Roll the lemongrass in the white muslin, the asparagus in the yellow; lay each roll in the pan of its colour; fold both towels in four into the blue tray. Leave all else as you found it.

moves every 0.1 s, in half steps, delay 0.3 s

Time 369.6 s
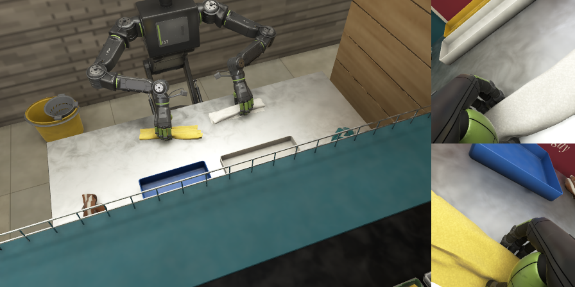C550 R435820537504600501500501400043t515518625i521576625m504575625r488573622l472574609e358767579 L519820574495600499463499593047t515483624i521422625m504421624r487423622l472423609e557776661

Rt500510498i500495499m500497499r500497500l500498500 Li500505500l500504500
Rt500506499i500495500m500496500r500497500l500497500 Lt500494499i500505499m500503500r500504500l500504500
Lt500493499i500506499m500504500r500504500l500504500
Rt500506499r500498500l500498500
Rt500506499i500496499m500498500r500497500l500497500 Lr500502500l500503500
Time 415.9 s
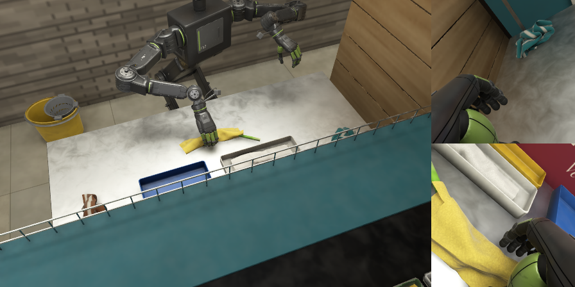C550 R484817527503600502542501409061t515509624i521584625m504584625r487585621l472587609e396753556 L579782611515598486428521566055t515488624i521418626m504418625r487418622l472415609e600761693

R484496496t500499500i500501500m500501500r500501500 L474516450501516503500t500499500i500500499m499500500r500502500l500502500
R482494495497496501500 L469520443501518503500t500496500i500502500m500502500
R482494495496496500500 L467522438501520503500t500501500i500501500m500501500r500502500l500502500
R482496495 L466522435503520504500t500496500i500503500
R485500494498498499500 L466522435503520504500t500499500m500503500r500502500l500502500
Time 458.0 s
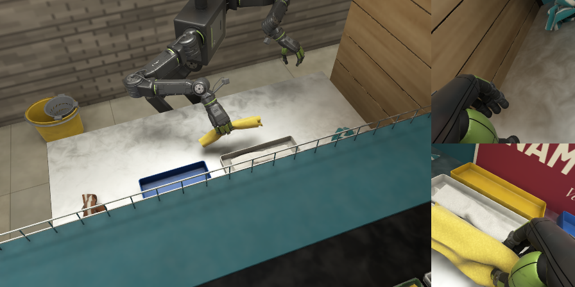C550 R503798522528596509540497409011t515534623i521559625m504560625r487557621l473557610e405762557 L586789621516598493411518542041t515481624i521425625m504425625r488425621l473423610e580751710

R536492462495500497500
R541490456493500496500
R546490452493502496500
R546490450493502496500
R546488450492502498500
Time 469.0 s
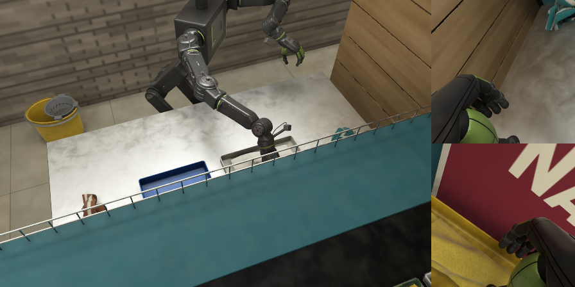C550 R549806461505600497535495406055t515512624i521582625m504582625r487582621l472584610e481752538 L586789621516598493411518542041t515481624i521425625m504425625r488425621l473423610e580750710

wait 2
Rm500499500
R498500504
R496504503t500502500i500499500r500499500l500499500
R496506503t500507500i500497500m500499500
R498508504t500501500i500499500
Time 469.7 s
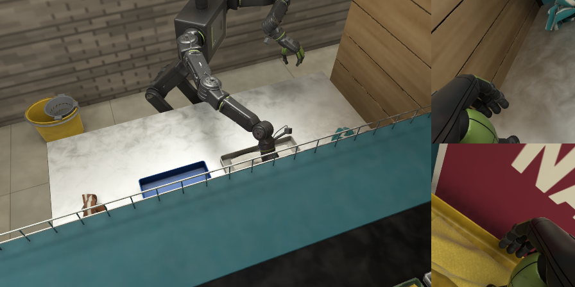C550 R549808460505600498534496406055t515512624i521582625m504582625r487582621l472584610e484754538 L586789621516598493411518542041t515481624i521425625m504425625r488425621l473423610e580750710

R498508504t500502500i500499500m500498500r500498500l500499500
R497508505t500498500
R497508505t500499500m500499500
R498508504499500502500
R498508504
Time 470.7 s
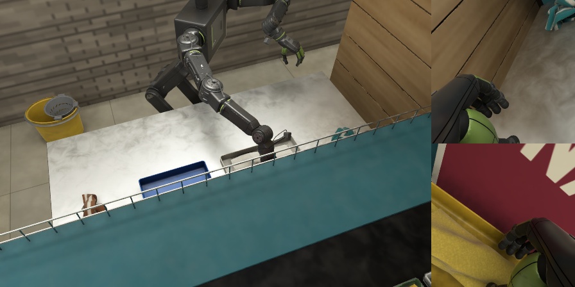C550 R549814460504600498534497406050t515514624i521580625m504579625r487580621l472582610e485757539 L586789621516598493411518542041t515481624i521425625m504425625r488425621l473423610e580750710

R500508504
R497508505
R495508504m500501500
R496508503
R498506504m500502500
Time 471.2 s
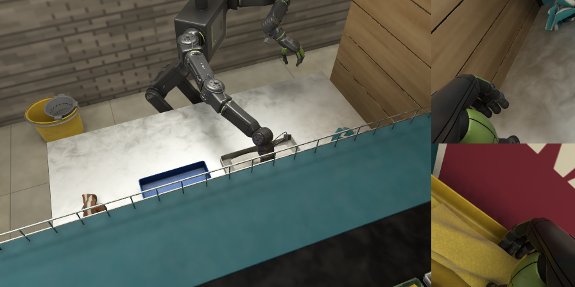C550 R549817460504600499534498406050t515514624i521580625m504578625r487580621l472582610e487758540 L586789621516598493411518542041t515481624i521425625m504425625r488425621l473423610e580750710

R500504504
R498496504
hold
hold
hold
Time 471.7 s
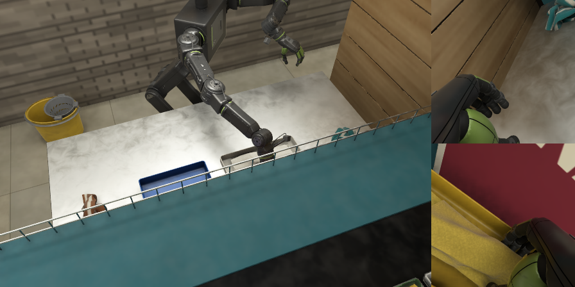C550 R549819460504600499534498406050t515515624i521580625m504579625r487580621l472582610e487760540 L586789621516598493411518542041t515481624i521425625m504425625r488425621l473423610e580750709

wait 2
Rm500499500
Rt500499500
R497498505
R497500505
hold
R500500504
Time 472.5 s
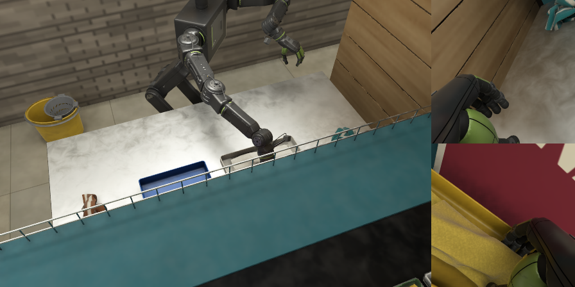C550 R549819460504600499534498406050t515514624i521580625m504579625r487580621l472582610e487759540 L586789621516598493411518542041t515481624i521425625m504425625r488425621l473423610e580750710

hold
R498500504500500500500
hold
hold
Rt500501500i500498500m500498500r500498500
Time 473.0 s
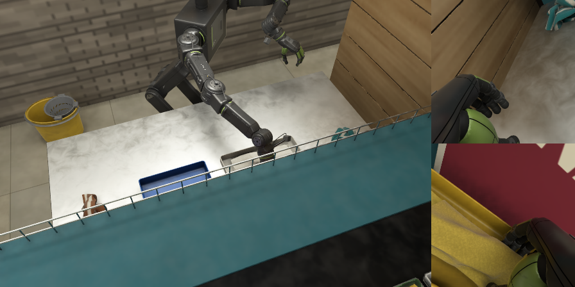C550 R549819460504600499534498406050t515515624i521580625m504579625r487580621l472582610e488760540 L586789621516598493411518542041t515481624i521425625m504425625r488425621l473423610e580750710

Rt500503500m500499500r500494500l500494500
Rt500501500m500499500r500498500l500497500
Rt500502500i500499500r500495500l500494499
Rt500501500i500499500m500499500r500499500l500501499
Rt500503500i500498500r500497500l500497500
Rt500508500i500496500m500498500r500498500
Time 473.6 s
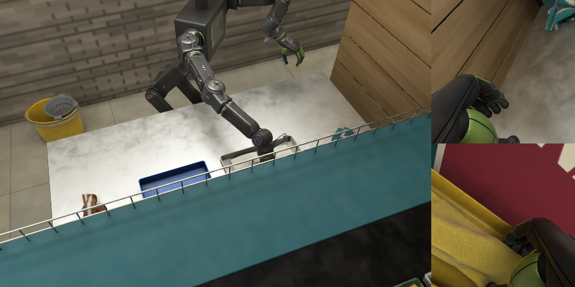C550 R549819460504600499534498406048t515515624i521578625m504578625r487576621l472578610e488760540 L586789621516598493411518542041t515481624i521425625m504425625r488425621l473423610e580750709

Rt500501500i500499500m500499500r500499500l500498500
Rt500505500i500497500m500498500r500497500l500497500
Ri500496500m500495500r500499500l500499500
hold
Rt500504500m500499500r500497500l500497500
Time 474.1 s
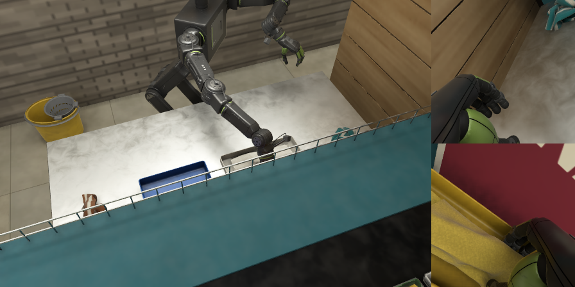C550 R549819460504600499534498406042t515519624i521575625m504576625r487573621l472575609e488760540 L586789621516598493411518542041t515481624i521425625m504425625r488425621l473423610e580750709

Rt500509498i500496499m500499499r500496500l500496500
Rt501513498i500494499m500498500r500496500l500496500
Rm500497500
R500498504i499495499r500498500l500498500
Rt500509498i499494499m500497499r500497500l500498500
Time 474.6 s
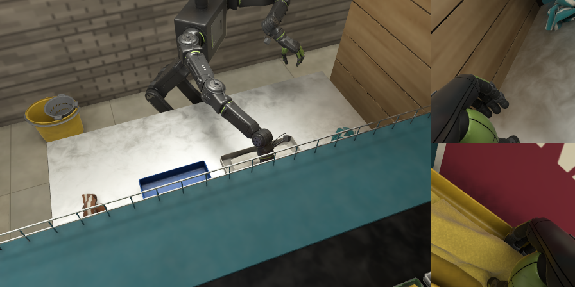C550 R549819460504600499534498406031t515525624i521569625m504572625r487568621l472570609e488760540 L586789621516598493411518542041t515481624i521425625m504425625r488425621l473423610e580750709

Ri500493499r500496500l500498500
hold
Rm500498500l500498500
hold
Rt501510498
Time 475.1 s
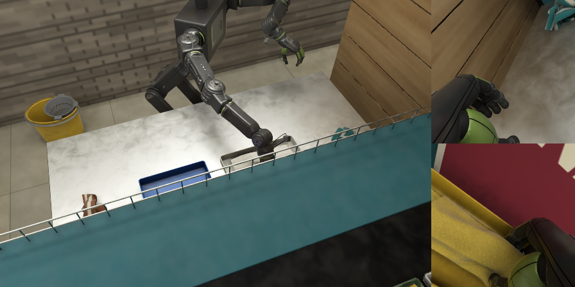C550 R549819460504600499534498406027t515527624i521569625m504569624r487567622l472567609e488760540 L586789621516598493411518542041t515481624i521425625m504425625r488425621l473423610e580750709

Ri500493499r501497499
Rm500498500
Ri499492498r500496499
Rm500497499l501499500
Rt500511497
hold
R498496504
hold
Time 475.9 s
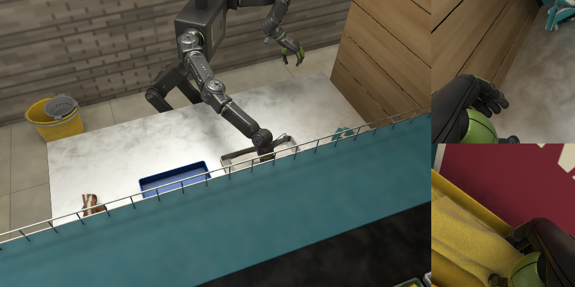C550 R549819460504600499534498406027t516526624i521569626m504568625r487566622l472565609e488760540 L586789621516598493411518542041t515481624i521425625m504425625r488425621l473423610e580750710

R499496506t500512498
R499492506
R498486504
R498482504498500499500
R498480504497500496500t500512497i500493499r501497500l500499500
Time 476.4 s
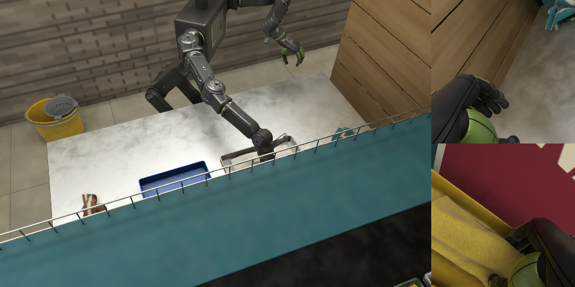C550 R549818460504600499534498406027t516526624i520568625m504567625r487565622l473565609e487759540 L586789621516598493411518542041t515481624i521425625m504425625r488425621l473423610e580750710

R496478503495500493500
R496476503493500492500m500497500r500497500
R499476502492500489500t500506498i500495499m500498500r500498500l500499500
R499476502492500489500t500506499m500498500r500498500l500498500
R498482504493500492500r500498500
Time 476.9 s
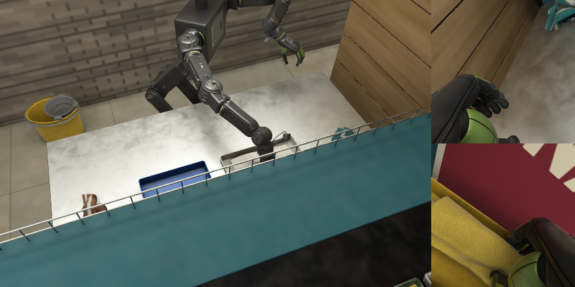C550 R549815459506600497534495406018t516533623i520564625m504566624r488563622l473564609e484757538 L586789621516598493411518542041t515481624i521425625m504425625r488425621l473423610e580750710

R498484504497500494500t500507499i500494499m500498500r500498500
Ri500493498r500498499l500499500
R498494504499500497500t501508498m500498500r500497499l500498500
Rt501509497i500492498
R498496504l500498500
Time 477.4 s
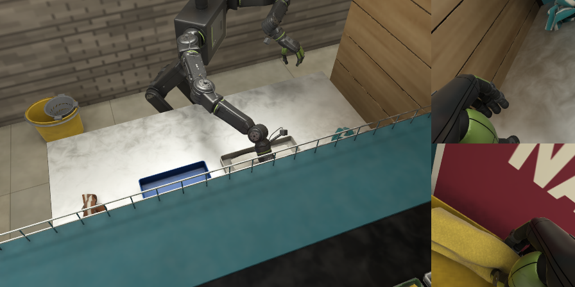C550 R549811459514599491533487407016t515533623i521564625m504564624r487561622l473562609e477755536 L586789621516598493411518542041t515481624i521425625m504425625r488425621l473423610e580750710

Rm500498499r500498500
hold
Rm500498500
hold
hold
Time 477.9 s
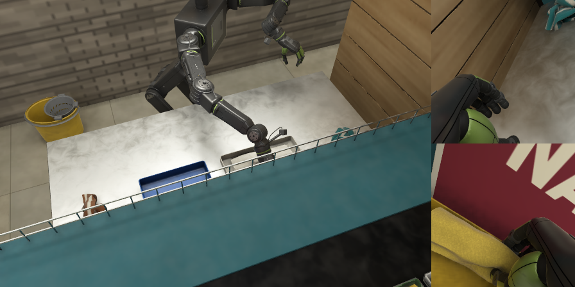C550 R549810459515598491533486407015t516534624i521564626m504562624r487559622l473560609e476755536 L586789621516598493411518542041t515481624i521425625m504425625r488425621l473423610e580750710

hold
R498492504495500497500i500492498
R499488502489500494500
R497484501485502490500
R496482500482502486500l500499500
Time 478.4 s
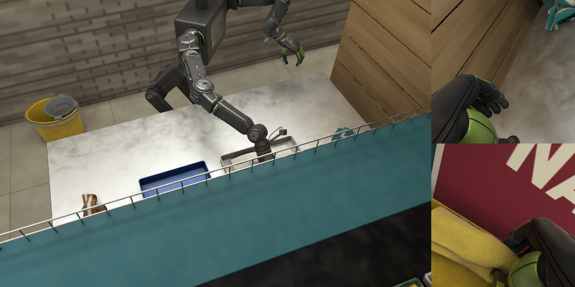C550 R549810459515598491533486407014t516534624i521564626m504561625r487558622l473560609e475755536 L586789621516598493411518542041t515481624i521425625m504425625r488425621l473423610e580750710

R497480501479502484500
R498480504479500484500
R499480502478500486500
R497482501478500486500
R499482502478500486500
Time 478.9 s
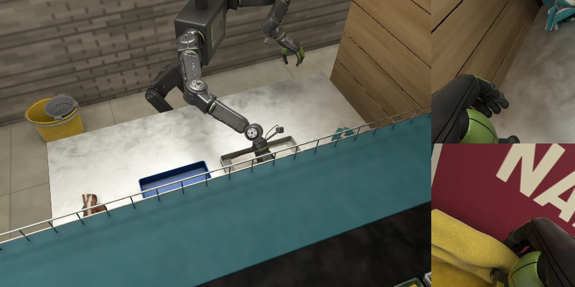C550 R549807457525594475529468410014t516533624i521563626m504561625r487558622l473559609e467754535 L586789621516598493411518542041t515481624i521425625m504425625r488425621l473423610e580750710

R498480499480500487500
R500482500483500489500e496498498
R500486500490500493500e503488499
R501490503496500495500e505492498
R499494502e504498500
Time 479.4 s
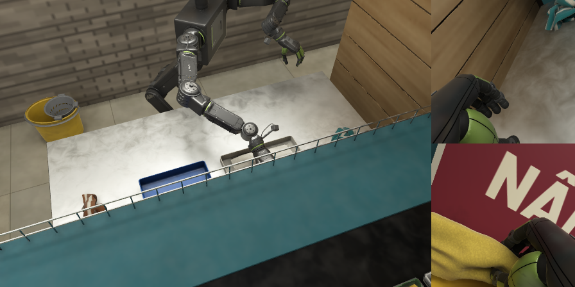C550 R550803456535584459525450417014t516533624i521563626m504561625r487558622l473559609e462757535 L586789621516598493411518542041t515481624i521425625m504425625r488425621l473423610e580750710

Re503500499
hold
hold
R498496504
hold
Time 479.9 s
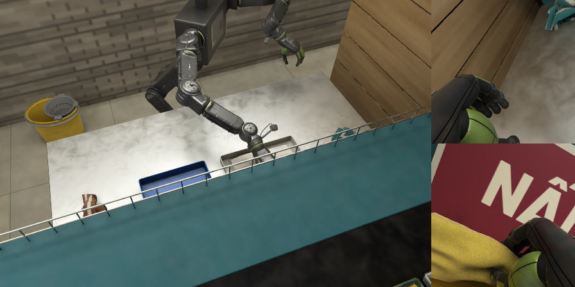C550 R550801456538581455523445420014t516533624i521563626m504561625r487558622l473559609e462755535 L586789621516598493411518542041t515481624i521425625m504425625r488425621l473423610e580750710

R498498504
hold
R498496504
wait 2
R498496504
R497496505
R496498507504500502500
R495500509510498503500
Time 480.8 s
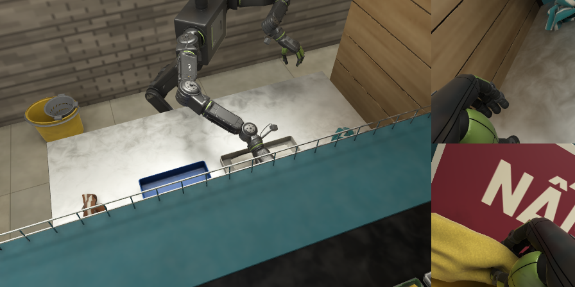C550 R550801456538581455523445420014t516533624i521563626m504561625r487558622l473559609e462755535 L586789621516598493411518542041t515481624i521425625m504425625r488425621l473423610e580750710

R496502512516498504500
R495500513520498506500
R494500515523496508500
R494500515525496508500
R494502515525496508500
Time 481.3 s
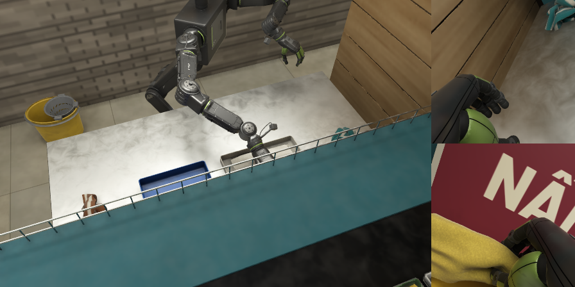C550 R549803458536586463525453415014t516533624i521563626m504561625r487558622l473559609e462754535 L586789621516598493411518542041t515481624i521425625m504425625r488425621l473423610e580750710

R494502515525498508500
R493504514524498510500
R496502516524496510500
R495502518525496508500
R494504515525496508500
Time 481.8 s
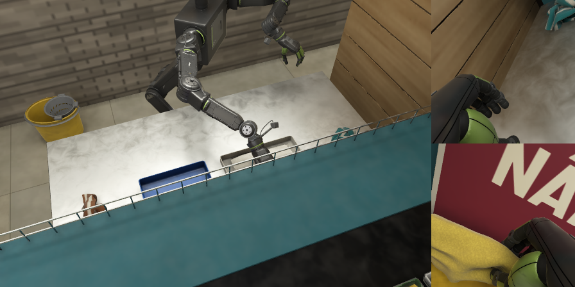C550 R548805462529594484530475408014t516533624i521563626m504561625r487558622l473559609e463750535 L586789621516598493411518542041t515481624i521425625m504425625r488425621l473423610e580750710

R495508513522496509500r500499500
R497512510518498509500
R499516506512498506500
R499520502509500505500
R501520498504500505500
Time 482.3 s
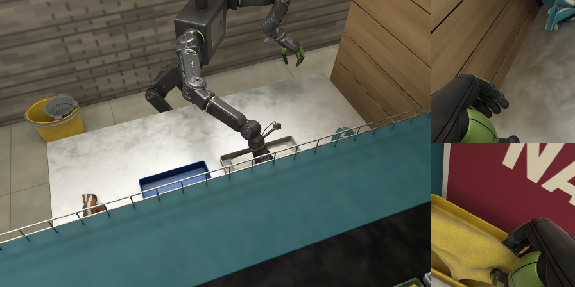C550 R546807465521597506535499406014t516534623i521563626m504561625r487558622l473559609e469750535 L586789621516598493411518542041t515481624i521425625m504425625r488425621l473423610e580750710

R500516496
R502510492497500501500
R504506488
R505504487495500502500t500509498
R504504488
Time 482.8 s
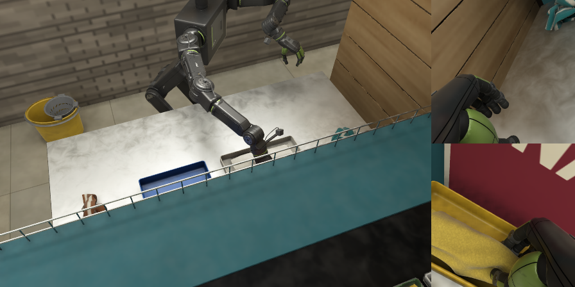C550 R547813464517598512535505407014t516534623i521563626m504561625r487558622l473559609e476753536 L586789621516598493411518542041t515481624i521425625m504425625r488425621l473423610e580750710

R503504490495500502500
R502506492t500510497m500498499r500499500
R501506494i499492498
R501506498497500501500t500511497
hold
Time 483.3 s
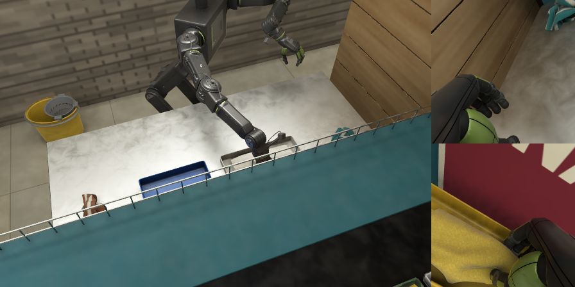C550 R548815460516598508535502407014t516533624i521563626m504561624r487557622l473559609e483756538 L586789621516598493411518542041t515481624i521425625m504425625r488425621l473423610e580750710

hold
R496504503
hold
hold
hold
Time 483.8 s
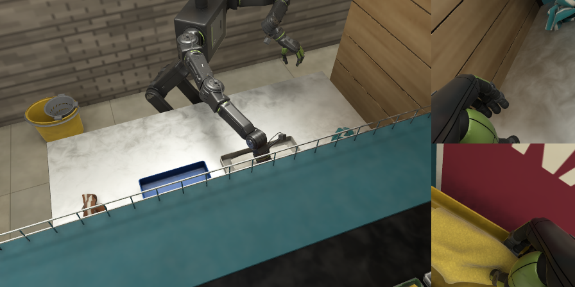C550 R549815459516599507535501406015t516532624i521563626m504560624r487556621l473559609e486758539 L586789621516598493411518542041t515481624i521425625m504425625r488425621l473423610e580750709

hold
hold
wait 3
R497496505500502500500
R496488507496504498500
R496476512493508496500i500491497l500499500
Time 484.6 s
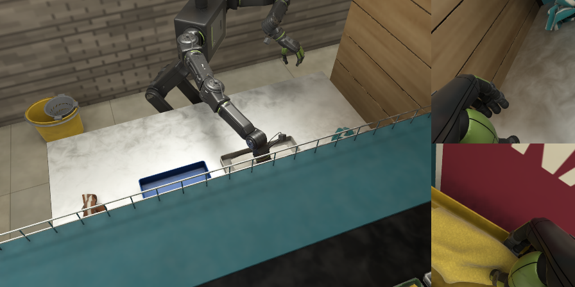C550 R549815459516599507535501406015t516532624i521563626m504560624r487556622l473559609e487758539 L586789621516598493411518542041t515481624i521425625m504425625r488425621l473423610e580750709

R494462515491510495500r500499500
R493456517488510496500
R493460519488512496500
R492472528488512496500
R490484536486512497500e455490495
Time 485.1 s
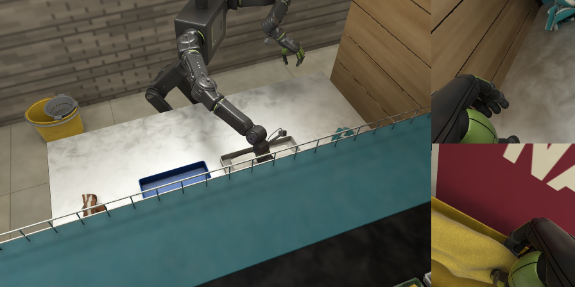C550 R548810460518598500530495405014t515533624i521563626m504561624r487557622l473558609e478753537 L586789621516598493411518542041t515481624i521425625m504425625r488425621l473423610e580750710

R486494540484512496500e454504494
R486496540487512495500
R490494533488508496500
R494496524492506498500
hold
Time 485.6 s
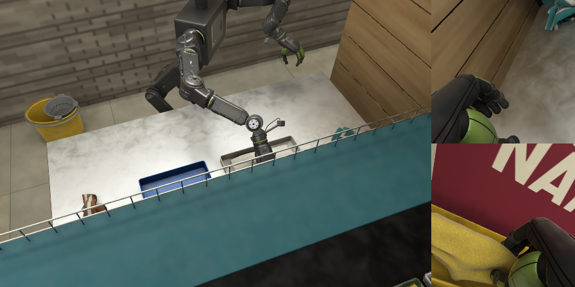C550 R546806468520597485519482403014t515533624i521563626m504561624r487557622l473558609e466748535 L586789621516598493411518542041t515481624i521425625m504425625r488425621l473423610e580750710

R497498505
R498496504
hold
hold
hold
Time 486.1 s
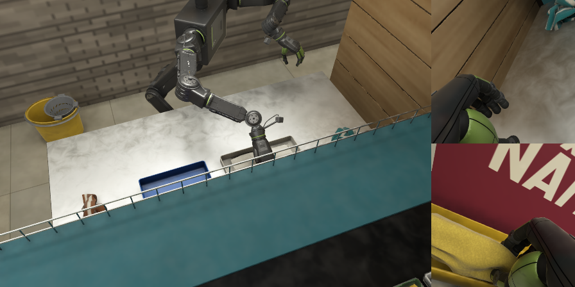C550 R545806471521596480515477404014t515533624i521563626m504561624r487557622l473558609e462748535 L586789621516598493411518542041t515481624i521425625m504425625r488425621l473423610e580750710

hold
R499496502
R500494500
hold
R501496503498500499500
R500496504
R498496504
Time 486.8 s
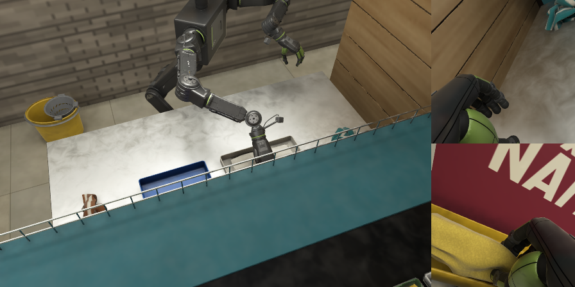C550 R545806471521596480515477404014t515533624i521563626m504561624r487557622l473558609e462748535 L586789621516598493411518542041t515481624i521425625m504425625r488425621l473423610e580750710

hold
hold
hold
hold
hold
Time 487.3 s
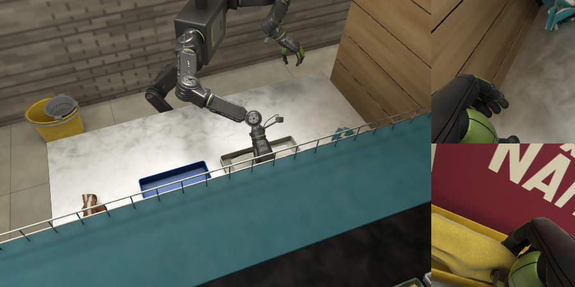C550 R545806471521596480515477404014t515533624i521563626m504561624r487557622l473558609e462748535 L586789621516598493411518542041t515481624i521425625m504425625r488425621l473423610e580750710

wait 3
R500498500504500502500
R500500496508502502500
R502502492512502502500
R503504490517502502500
R502506488519502503500
R502508488517502502500
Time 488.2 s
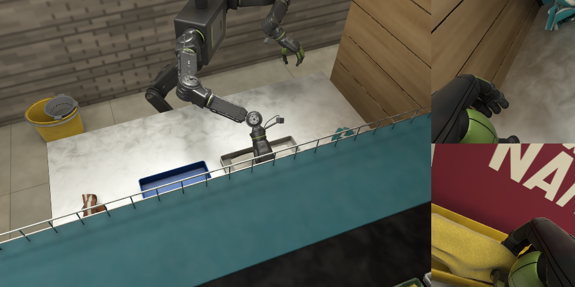C550 R545806470520596483514480403014t515533624i521563626m504561624r487557622l473558609e463748535 L586789621516598493411518542041t515481624i521425625m504425625r488425621l473423610e580750710

R501510489514502503500
R502512492511502501500
R503514495509502500500
R500514496508502502500
R501512498506502501500
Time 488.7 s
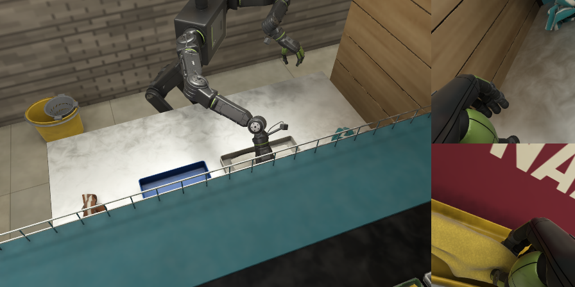C550 R546809467517598498513496401013t515533624i521563626m504561624r487557622l473558609e471749536 L586789621516598493411518542041t515481624i521425625m504425625r488425621l473423610e580750710

R500512500504502502500
R500508500501500503500
R497506501m500499500
R497502501i500495499
hold
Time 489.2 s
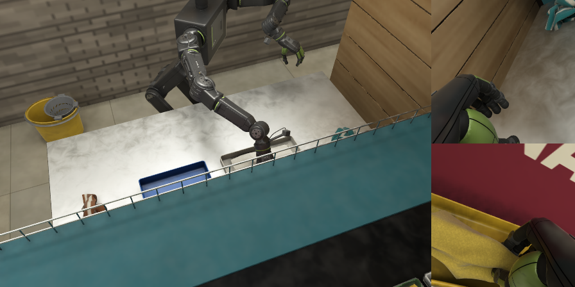C550 R547814465516599504511503401008t516537623i521560625m504560624r487556622l473558609e477752537 L586789621516598493411518542041t515481624i521425625m504425625r488425621l473423610e580750710

R499500502502500501500t500507498
Rm500498500r500499499l500499500
R498500504i500495498
Rt500508497r500499500
hold
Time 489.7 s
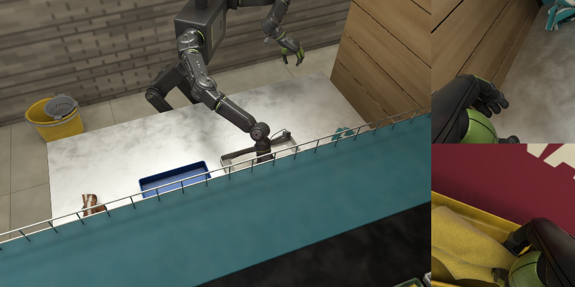C550 R547815465515599505512503401007t516537623i521558625m504560624r487556622l473558609e479752537 L586789621516598493411518542041t515481624i521425625m504425625r488425621l473423610e580750710

hold
hold
R499500502500498500500
R500500500500494500500
R501500498500492500500
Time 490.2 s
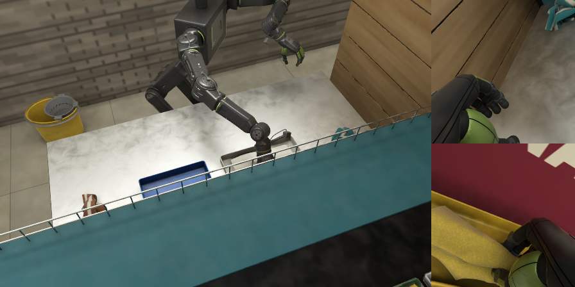C550 R547815465515599505512503401006t516537623i521558625m504559624r487555622l473557609e479752537 L586789621516598493411518542041t515481624i521425625m504425625r488425621l473423610e580750709

R499500497499488502500
R500502496499488502500
R500502496499488502500
R501502498500490500500
R500502500500492500500
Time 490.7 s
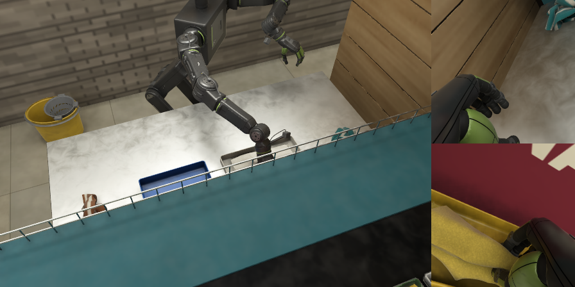C550 R547815464514599506518503402006t516537623i521558625m504559624r487555622l473557609e480753537 L586789621516598493411518542041t515481624i521425625m504425625r488425621l473423610e580750710

hold
hold
hold
R498496504
hold
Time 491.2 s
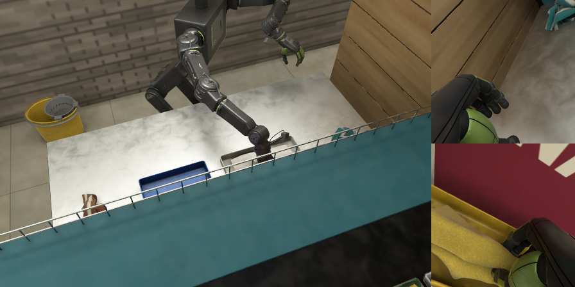C550 R548815463513599506525503403006t516537623i521557624m504559624r487555622l473557609e481755538 L586789621516598493411518542041t515481624i521425625m504425625r488425621l473423610e580750709

hold
hold
hold
R498496504
hold
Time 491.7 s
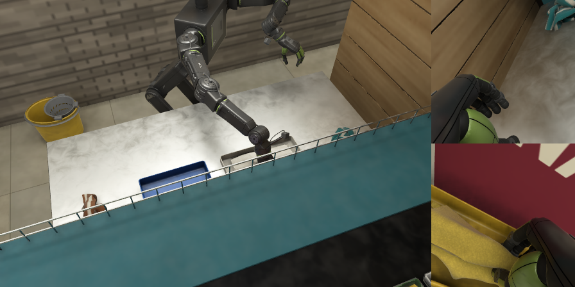C550 R548815463513599507525503403006t515537623i521558624m504559624r487555622l473557609e481755538 L586789621516598493411518542041t515481624i521425625m504425625r488425621l473423610e580750709

hold
hold
R500500504
R501504503499498502500t500505499i500498499m500501500r500501500l500502500
R502504501498498504500t500498501i500503501m500503501r500506500l499506500
R500502500498498504500t500491501i500508501m500507501r500511500l499509500
